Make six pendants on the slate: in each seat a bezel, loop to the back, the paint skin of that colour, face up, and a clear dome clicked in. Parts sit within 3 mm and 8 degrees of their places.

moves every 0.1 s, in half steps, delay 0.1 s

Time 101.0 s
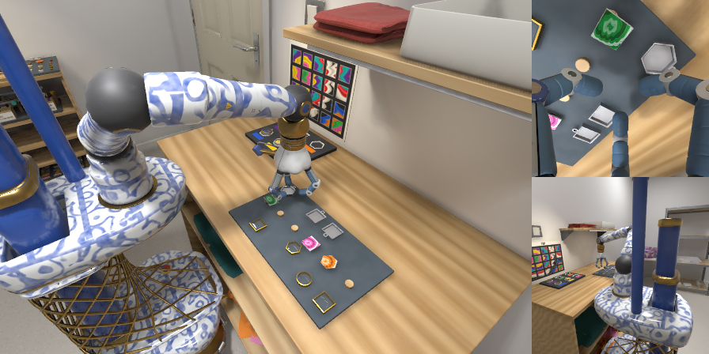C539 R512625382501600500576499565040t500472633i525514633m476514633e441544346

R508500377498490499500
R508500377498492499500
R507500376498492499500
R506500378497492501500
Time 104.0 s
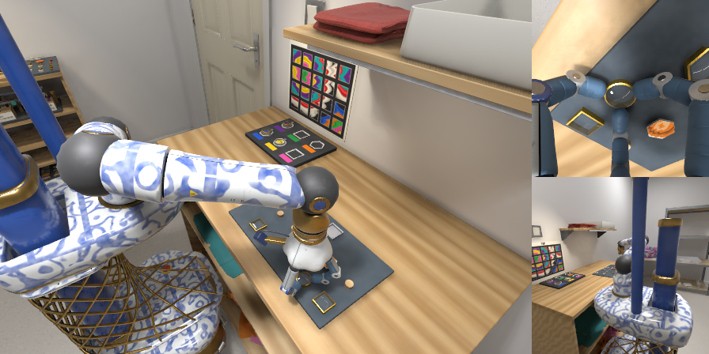C539 R515636331500600500566500575029t500476632i519511632m481511632e435559333

Ri494497497m506497497
Rt500504498i493497496m507496496
Ri492496496
Rt500505497i491496495m508496495
Rm509495495
Rt500506497i490495495m510495495
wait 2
R499482502
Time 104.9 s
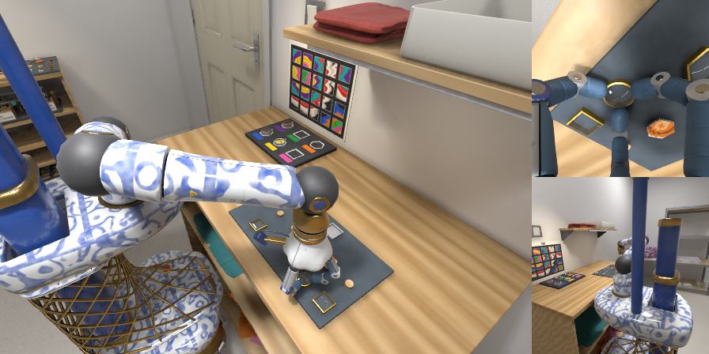C539 R515636331500600500566500575027t500477632i518510633m481510632e435559333

R500464506
R498452527
R497452552
R493464585
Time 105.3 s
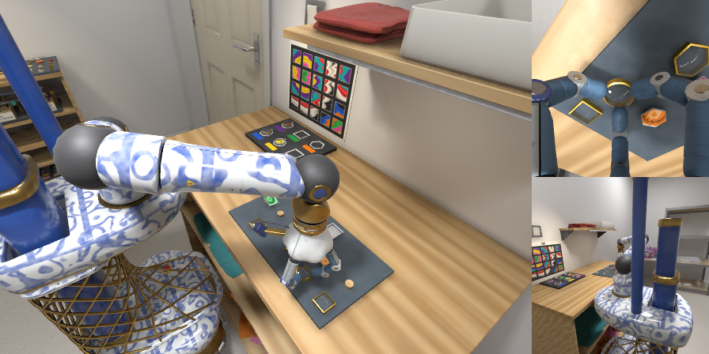C539 R515629335500600500566500575027t500477632i518510633m482510633e435554335

R493478609
R492490621e511476521
R492496628
R490500627
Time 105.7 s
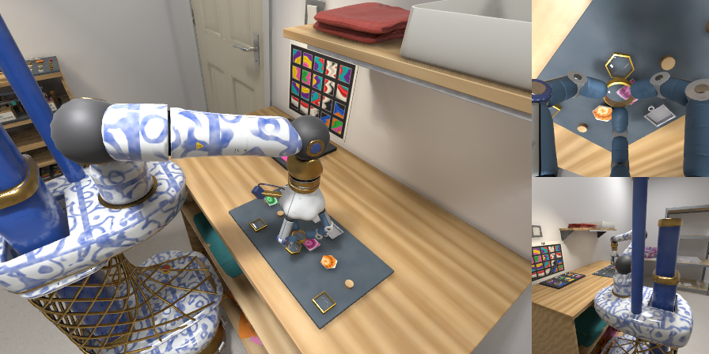C539 R514625355500600499566501575027t500477632i518510633m482510633e436549339

R490500627
R491500625
R491500625
R492500628
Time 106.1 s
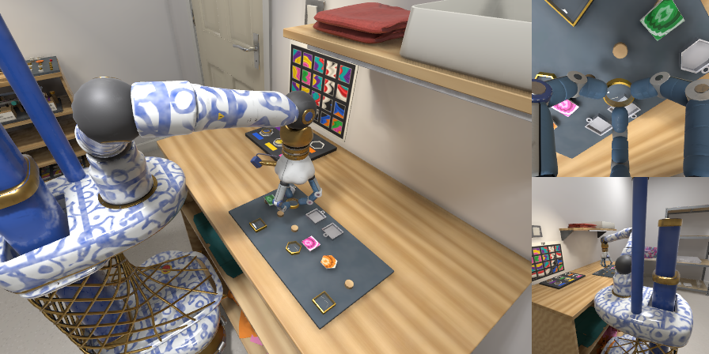C539 R512625384500600499566501575027t500477632i518510633m482510633e444544348

R492500628
R491500625
R492498623
R491498625
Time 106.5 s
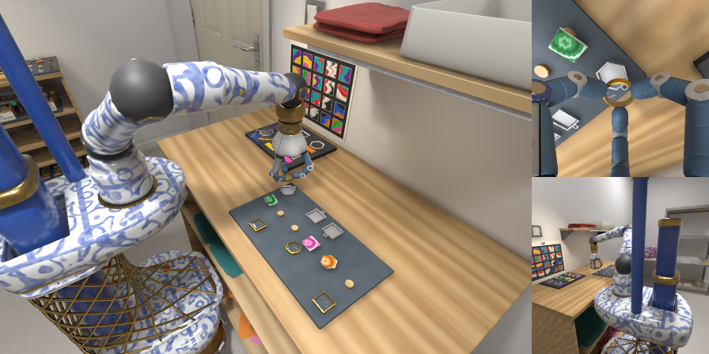C539 R510625411499600499566501575027t500477632i518510633m482510633e453542361

R491500625
R491500625e545512573
R491500625
R492500623
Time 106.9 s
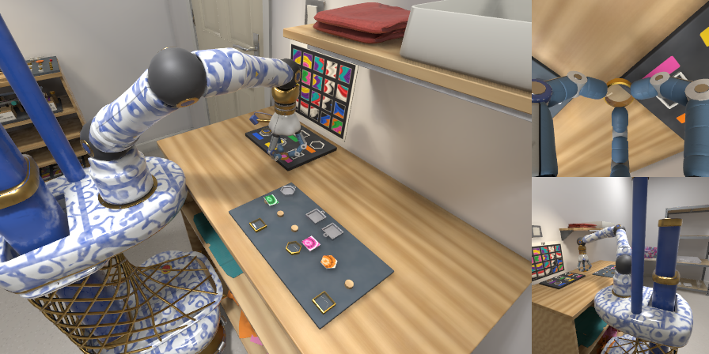C539 R509625434499600499566501575027t500477632i518510633m482510633e461542373

R492498617
R492500604
R494502583
R495504558
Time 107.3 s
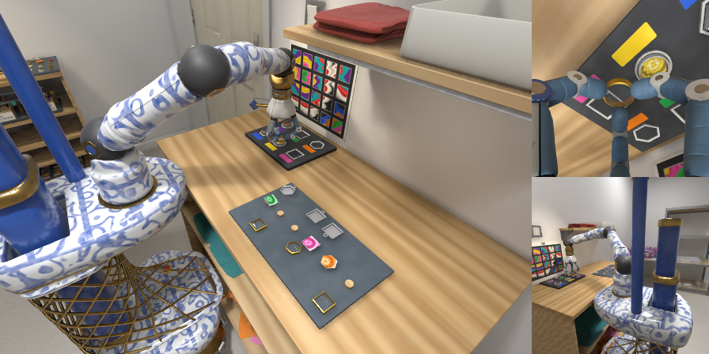C539 R508625458499600499566501575027t500477632i518510633m482510633e468545390

R498506533
R499506515
hold
R500500500501498498500
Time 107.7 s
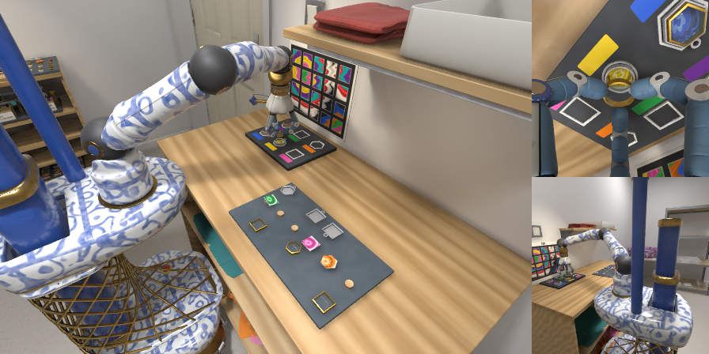C539 R507626467499600499566501575027t500477632i518510633m482510633e470547397

hold
hold
R501516498503500499500
R503532499i490495493m510495493
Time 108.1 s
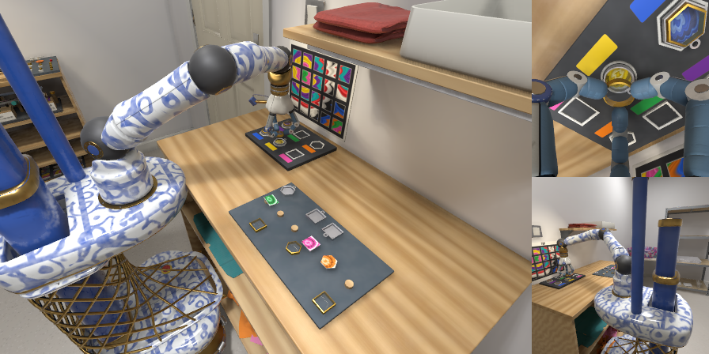C539 R507626467500600500566500575027t500477632i518510633m482510633e470548397

R503532499
R500520500
R500512500
R500508500
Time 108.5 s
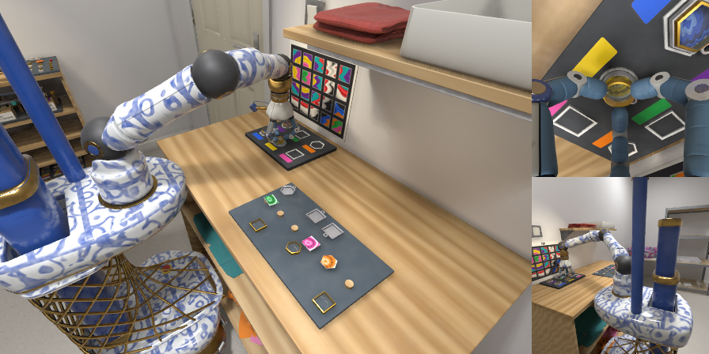C539 R508632467501600501566499575027t500477632i518509633m482510633e471550397

hold
hold
hold
Rt500503499i495497497m505498497
Rt500501500i499500500m501500500
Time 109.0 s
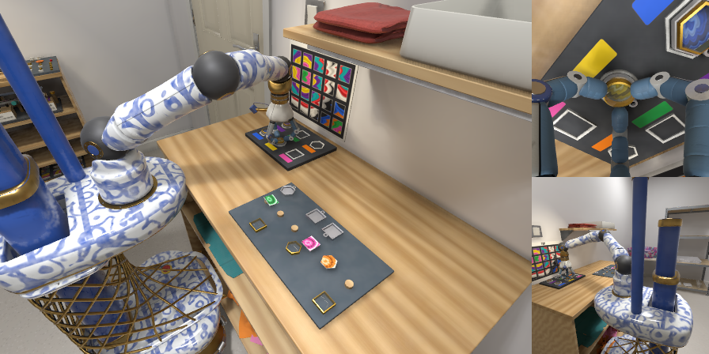C539 R508633467501600501566499575027t500477632i518509633m482510633e471550397

Rt500499500i501501500m499501500
Rt500498500i502501500m498501500
Rt500497500i503501500m497501500
Ri504502500m497502500
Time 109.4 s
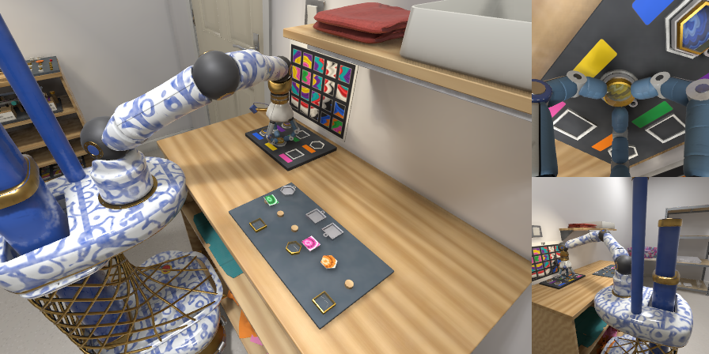C539 R508633467501600501566499575029t500476633i519510633m481511633e471550397

Rt500499500i503502500
hold
hold
R500496500i500501500
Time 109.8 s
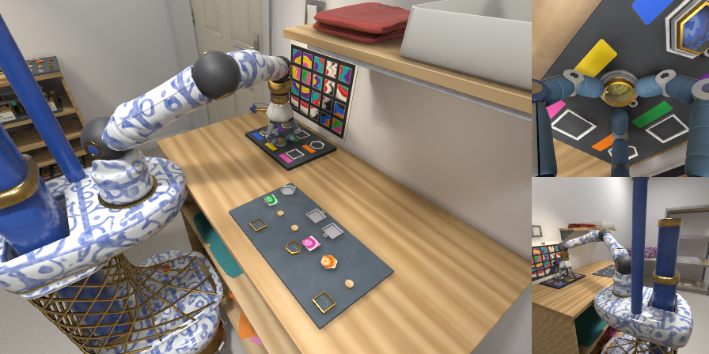C539 R508633467501600501566499575035t500474633i522512633m478512633e471550397

R501492498
R499488497
R499488497
hold
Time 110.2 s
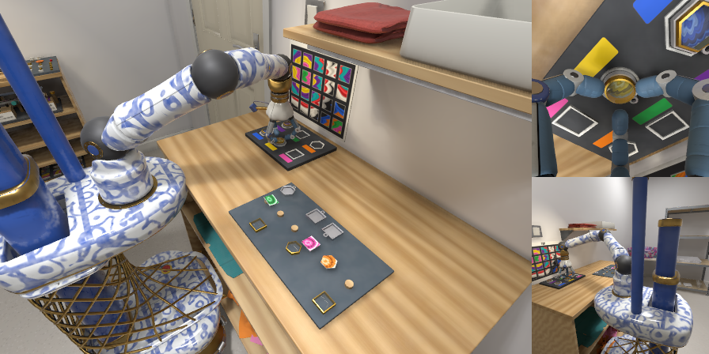C539 R508631466501600501566499575035t500474633i522513633m478512633e471549396

hold
hold
Rt500506500i495497500m505497500
Rt500511500i490495500m509495500
Rt500507496i490494494m510495494
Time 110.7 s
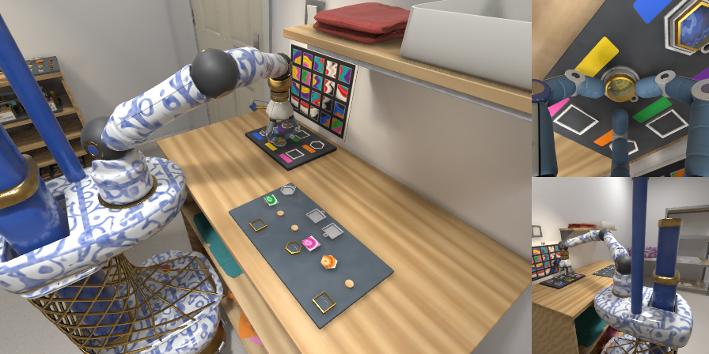C539 R508631466501600501566499575030t500477633i520511633m480511633e471549396

Rt500499500i498499500m501499500
Rt500501501i498499501m502499501
Rt500501502i499500503
Rt500504501
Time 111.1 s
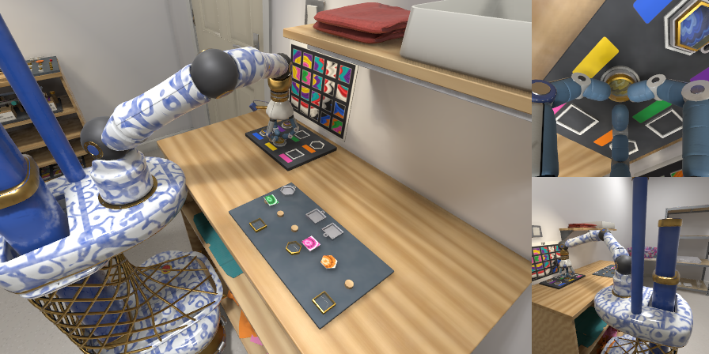C539 R508631466501600501566499575019t500481633i514508633m485508632e471549396

Rt500506496i491495494m509495494
Rt500515489i480488482m520489483
Rt500501501i501500501m499500501
hold
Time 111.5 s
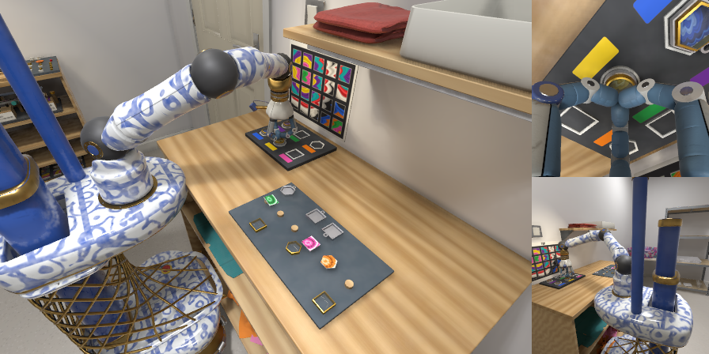C539 R508631466501600501566499575000t500490628i506502627m493503627e471549396

hold
Rt500498501i504503502
Rt500499500
R500500500499500502500m500501500
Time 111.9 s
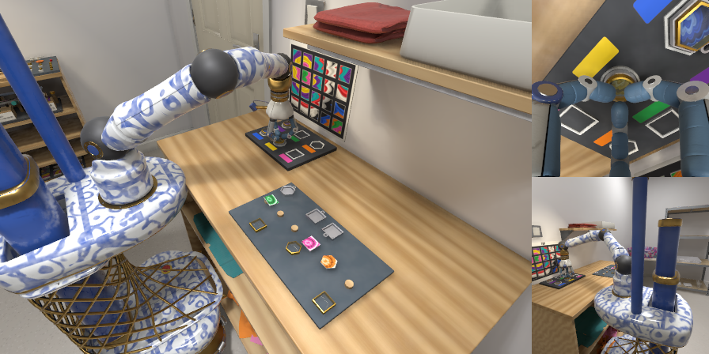C539 R508631466501600501566499575012t500486633i512507633m487507633e471549396

R500502500
R500508500
R500514500
R500518500
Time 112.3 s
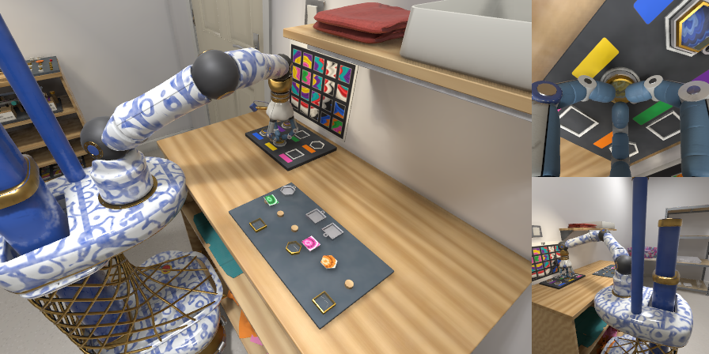C539 R508632466500600500566500575013t500485632i512507632m488507632e471550396

R500522500
R500524500
Rt500502500i497498499m503498499
Rt500502500i496498499m504498499
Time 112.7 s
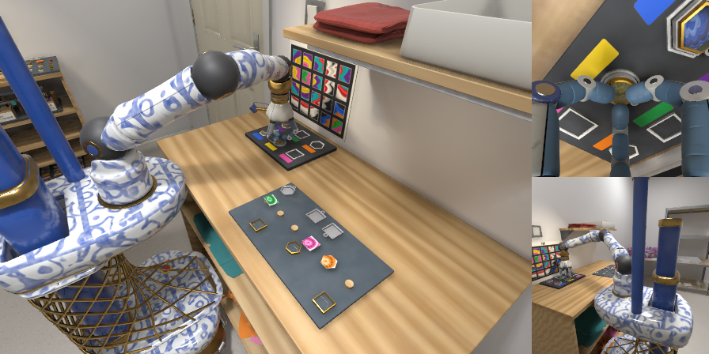C539 R508633466500600501566499575013t500485631i513508630m487508631e471550396

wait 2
R500502500t500501500i498499500m502499500
R500486496t500500501i499500500m501500500
R502468479498504499500t500499500i501501500m499501500
R503458454498506499500t500494501i506503501m494503501
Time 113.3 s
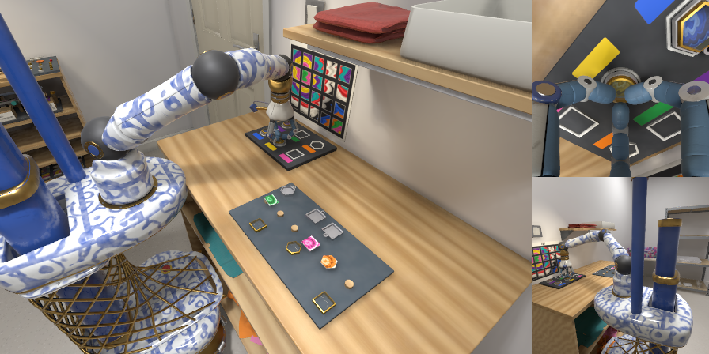C539 R508630465500600500566500575012t500485631i512507631m488507631e470548395

R505470420500510500500t500488501i511506501m489506501
R507490393500512500500t500486501i513507501m487507501
R507498381500514500500i510505501
R508500379500516500500i506503501m494503501
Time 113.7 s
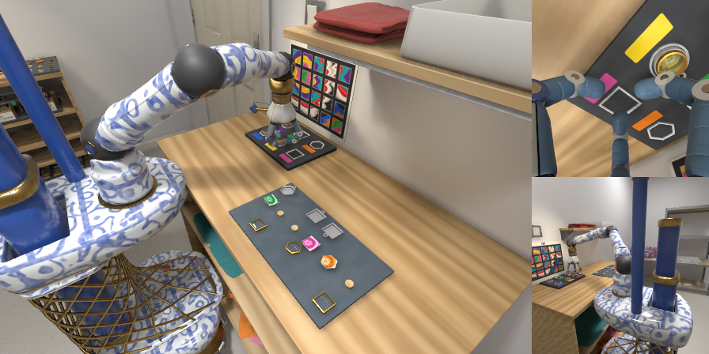C539 R509626445501600500572499569040t500472632i524514632m476514632e464543380

R508500377499516502500
R508500377499514502500
R509500381499514502500
R507500387497514501500
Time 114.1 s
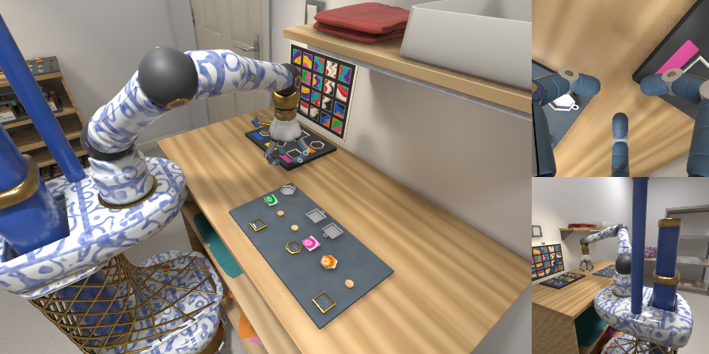C539 R510626422500600501579499562044t500470632i526515632m474515633e457541368

R507500402498512499500
R504502422498510499500
R503512452
R502522477
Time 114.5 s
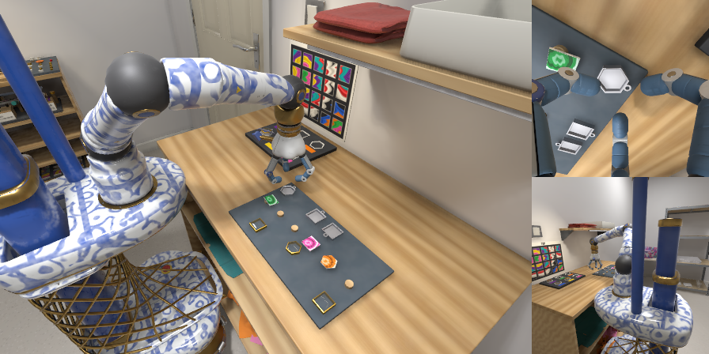C539 R511626403501600500584499555044t500470632i526515632m474515633e449540357

R502518494500502500500
hold
hold
hold
R498518499499498502500
